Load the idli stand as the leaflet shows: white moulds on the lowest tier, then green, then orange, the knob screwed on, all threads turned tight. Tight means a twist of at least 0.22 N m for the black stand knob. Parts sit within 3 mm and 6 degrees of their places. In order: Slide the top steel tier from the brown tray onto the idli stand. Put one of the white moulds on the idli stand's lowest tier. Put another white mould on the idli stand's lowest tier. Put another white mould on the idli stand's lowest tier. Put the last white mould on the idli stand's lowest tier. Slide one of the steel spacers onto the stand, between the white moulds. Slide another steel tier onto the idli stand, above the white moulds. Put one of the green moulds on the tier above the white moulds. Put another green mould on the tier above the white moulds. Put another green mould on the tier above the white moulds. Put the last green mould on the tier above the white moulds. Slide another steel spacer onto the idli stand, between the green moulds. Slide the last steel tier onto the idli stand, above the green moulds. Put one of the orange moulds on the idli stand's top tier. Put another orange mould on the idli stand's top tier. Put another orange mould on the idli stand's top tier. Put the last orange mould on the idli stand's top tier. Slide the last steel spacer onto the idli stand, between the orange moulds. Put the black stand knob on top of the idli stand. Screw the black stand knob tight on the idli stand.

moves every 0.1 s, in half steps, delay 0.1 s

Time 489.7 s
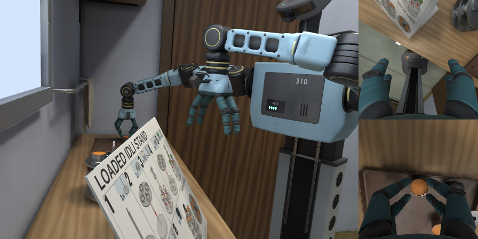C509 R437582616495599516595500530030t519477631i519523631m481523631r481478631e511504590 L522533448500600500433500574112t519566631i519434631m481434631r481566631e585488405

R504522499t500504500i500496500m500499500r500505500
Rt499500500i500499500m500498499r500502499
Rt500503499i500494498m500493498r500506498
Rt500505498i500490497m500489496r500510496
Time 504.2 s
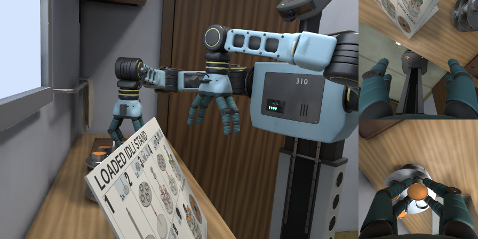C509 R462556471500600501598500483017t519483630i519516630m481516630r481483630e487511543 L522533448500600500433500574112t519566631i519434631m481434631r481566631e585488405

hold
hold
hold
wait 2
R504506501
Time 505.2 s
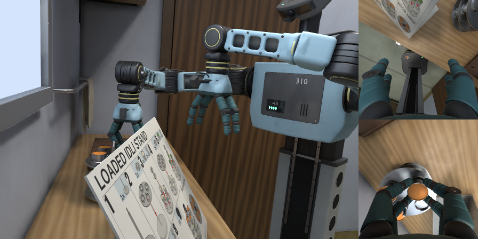C509 R462559471500600500598500482018t519483630i519516630m481516630r481483630e487512543 L522533448500600500433500574112t519566631i519434631m481434631r481566631e585488405

Rt500499500i500501500m500501500r500499500
R504500501t500497500i500503500m500503500r500497500
Rt500495500i500505500m500505500r500495500
Ri500504500m500504500
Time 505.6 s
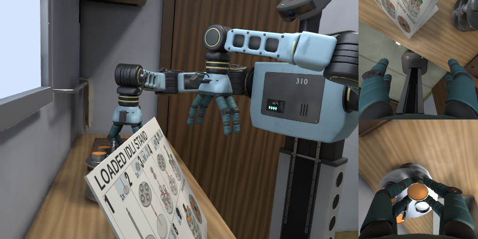C509 R462560471500600500598500482021t519481630i519518630m481518630r481481631e487512543 L522533448500600500433500574112t519566631i519434631m481434631r481566631e585488405

Rt500498500
Rt500498500i500503500m500503500r500498500
Rr500498500
Rm500503501
Rt499499501i500502501
hold
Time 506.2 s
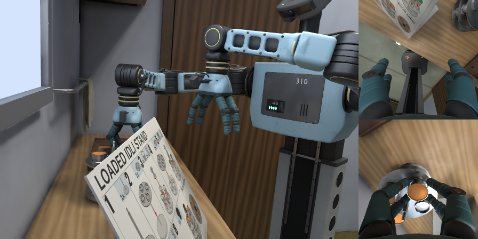C509 R462560471500600500598500482033t519475631i519525631m481525631r481476631e487513543 L522533448500600500433500574112t519566631i519434631m481434631r481566631e585488405

hold
R503480499
R504464506
R508458532
R515466565
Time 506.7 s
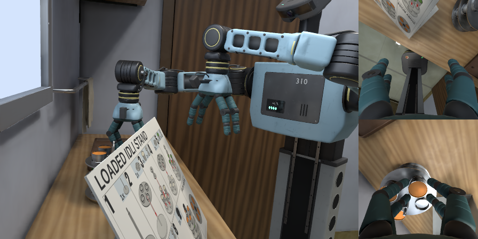C509 R463557472500600500598500482034t518475631i519525631m481525631r481476631e487512543 L522533448500600500433500574112t519566631i519434631m481434631r481566631e585488405

R520480600500498500500
R522494623
R523508633
R524520636
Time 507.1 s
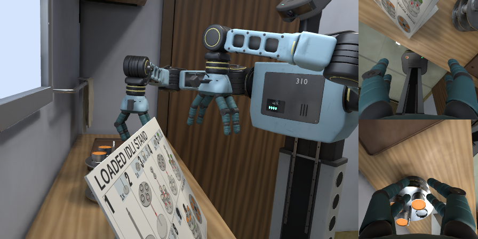C509 R465554489499600499598501483034t518475631i519525631m481525631r481476631e490510558 L522533448500600500433500574112t519566631i519434631m481434631r481566631e585488405

R525532634501498498500
R527540633
R528546631501496498500
R530548630
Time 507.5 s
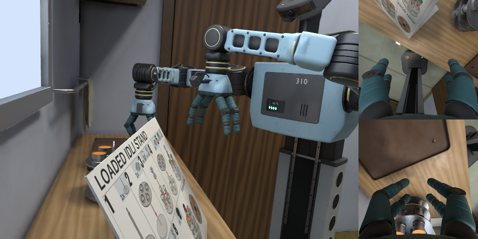C509 R470561515499600499599501484034t518475631i519525631m481525631r481476631e505505584 L522533448500600500433500574112t519566631i519434631m481434631r481566631e585488405

R534550627503496499500
R536550625e593464567
R539548624500496500500e593466554
R543546624500496500500e598466547
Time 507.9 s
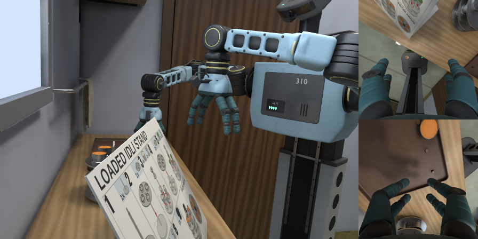C509 R475570537500600500599500486034t518475631i519525631m481525631r481476631e521499597 L522533448500600500433500574112t519566631i519434631m481434631r481566631e585488405

R545540620500496500500e595466538
R545536612503496499500e587470529
R536526589503496499500
R527520561
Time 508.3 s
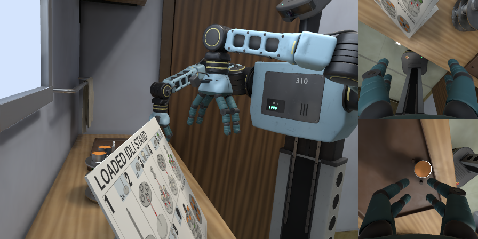C509 R482576555500600500599500488034t518475631i519525631m481525631r481476631e534494602 L522533448500600500433500574112t519566631i519434631m481434631r481566631e585488405

R516512533500498500500
hold
hold
hold
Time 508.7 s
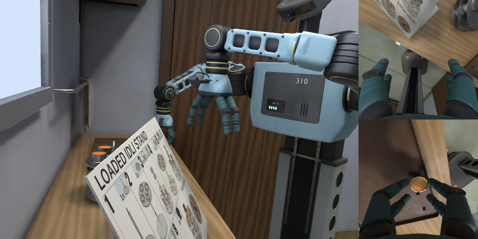C509 R484579561500600500599500490034t518475631i519525631m481525631r481476631e540492603 L522533448500600500433500574112t519566631i519434631m481434631r481566631e585488405

hold
R504514499
R506530502t500506500i500494500m500494500r500504501
R506540502
R504536501t500506500i500494500m500494500r500504501
